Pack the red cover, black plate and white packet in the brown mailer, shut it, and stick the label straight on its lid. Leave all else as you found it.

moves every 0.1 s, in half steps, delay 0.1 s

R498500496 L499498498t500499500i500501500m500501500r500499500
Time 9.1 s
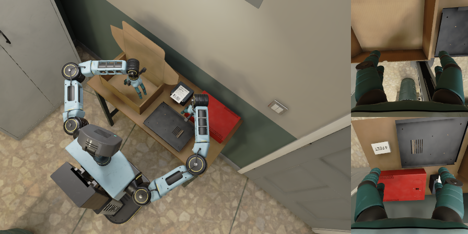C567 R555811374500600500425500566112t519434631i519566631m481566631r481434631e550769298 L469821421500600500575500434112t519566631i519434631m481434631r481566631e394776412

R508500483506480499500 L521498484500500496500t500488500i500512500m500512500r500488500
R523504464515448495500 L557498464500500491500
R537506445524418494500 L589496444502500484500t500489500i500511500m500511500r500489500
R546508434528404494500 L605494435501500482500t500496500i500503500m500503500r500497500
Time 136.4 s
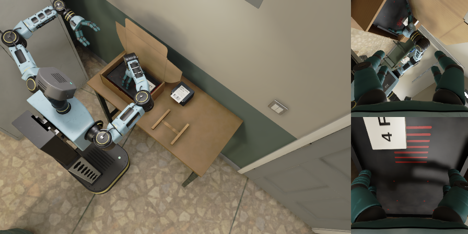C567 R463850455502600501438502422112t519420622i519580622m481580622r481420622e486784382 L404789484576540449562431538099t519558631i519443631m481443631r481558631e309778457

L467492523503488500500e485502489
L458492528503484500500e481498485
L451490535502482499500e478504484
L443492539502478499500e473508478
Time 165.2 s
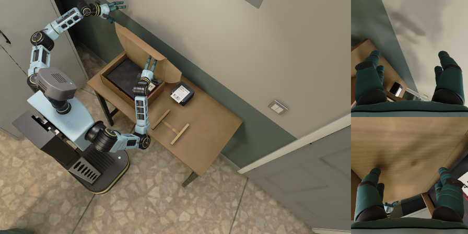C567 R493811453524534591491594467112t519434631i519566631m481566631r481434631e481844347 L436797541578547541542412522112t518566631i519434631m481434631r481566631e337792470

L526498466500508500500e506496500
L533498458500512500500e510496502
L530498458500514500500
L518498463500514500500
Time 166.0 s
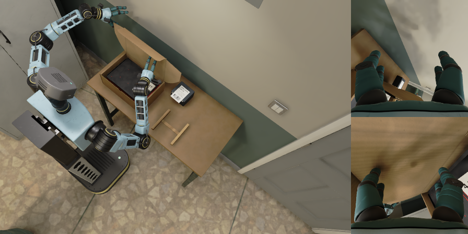C567 R493811453524534591491594467112t519434631i519566631m481566631r481434631e481844347 L440797531582547533544412517112t518566631i519434631m481434631r481566631e336791469

Rt500499500 L478496466500490500500
L478496466500486500500
L477496467499484498500m500501499
L474498464499480498500
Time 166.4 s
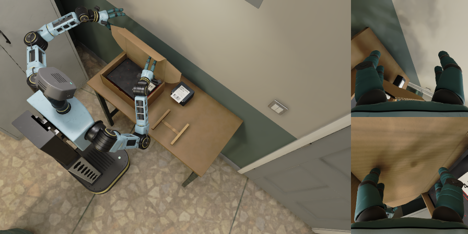C567 R493811453524534591491594467112t518434631i519566631m481566631r481434631e481844347 L436797526580547537543412519112t518566631i519434631m481433631r481566631e329791468

R500498497 L472498461499476498500
L470498457500472500500
L472498453500472500500
L477498449500476500500m500499500
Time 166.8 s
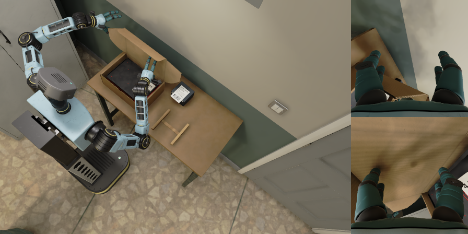C567 R493811453524534591491594467112t518434631i519566631m481566631r481434631e481844347 L431797520574547547540412525112t518566631i519434631m481436631r481566631e322790465

L483496444500480500500
Rt501500499 L493496440500486500500m500498500
L501496441
L510498441m500498500
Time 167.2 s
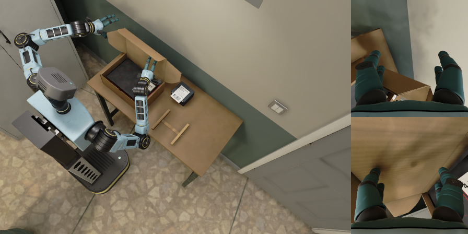C567 R493811453524534591491594467112t519434631i519566631m481566631r481434631e481844347 L428797511569547556536412529112t518566631i519434631m481435631r481566631e318790463

L517498440
L523498441
L524498445
L518498463
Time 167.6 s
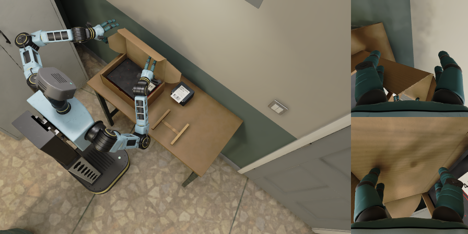C567 R493811453524534591492594467112t519434630i519566631m481566631r481434631e481844347 L430797502568547556536412530112t518566631i519434631m481433631r481566631e319790464

L510498478
Rt499501501
hold
hold
L485498526
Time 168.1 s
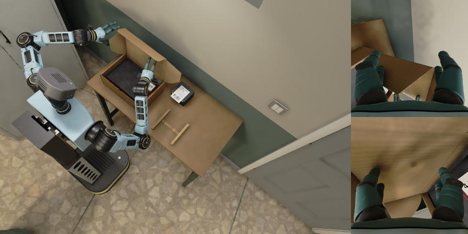C567 R493811453524534591491594467112t518434631i519566631m481566631r481434631e481844347 L432797498568547556536412530112t518566631i519434631m481434631r481566631e321790465

L469498556
L455498576m500500499e467496484
R501498492 L451500569502504499500
R510496462500498500500t500499500 L448504529502514496500
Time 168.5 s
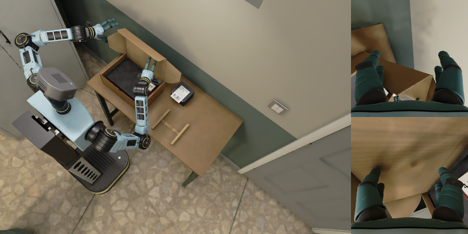C567 R493811453524534591491594467112t518434631i519566631m481566631r481434631e481844347 L428797506568547556537412530112t518566631i519434631m481433631r481566631e318790463

R521492429500496500500 L446506483503526492500
R528490404e521506426 L446508441505536490500
R533486397498496501500e520504422 L445510415506544489500m500500501
R546486404497496500500e521496426 L450514406505548488500
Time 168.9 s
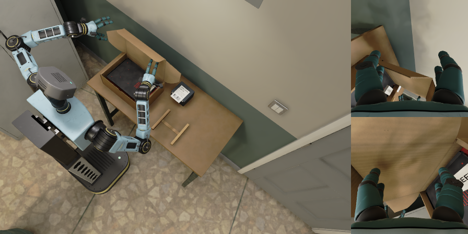C567 R495810444522534591492594467112t518433631i519566631m481566631r481434631e483844338 L420798507576544547537410524112t518566631i519434631m481434630r481566631e306790456

R567482415496496501500e523484435 L456514406505546488500
R586480425493498501500 L477516409505540488500
R600478432491500502500 L502518411504532489500
R607478437491500502500 L537522415502522490500
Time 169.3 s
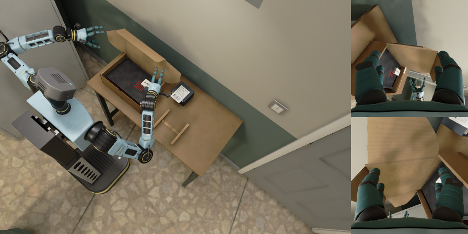C567 R505807429520536591492593465112t518433631i519566631m481566631r481434631e487843326 L412800491589536528535407511112t518566631i519434631m481434631r481566631e294789444

R606478445491500502500 L563526416502512493500
R599478464493502501500 L582530421500506494500
R591480489493502501500 L590528424500502494500
R581480523e534464539 L594524437500498494500
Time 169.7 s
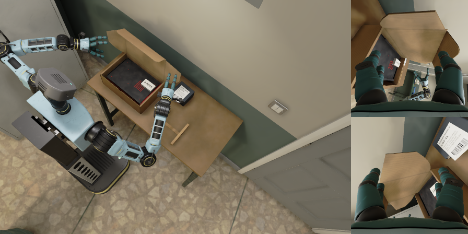C567 R523804419519541589491591460112t518433631i519566631m481566631r481434631e493836322 L421805477593532520531405506112t518566631i519434631m481434631r481566631e296789446

R572484549496504501500e533462559 L597518453500492497500e590528576
R563484570e528462571 L601512473499486498500e608528578
R560486581496504498500e524456580 L604508489498482501500
R559486584497504500500e520454584 L606506500500480503500
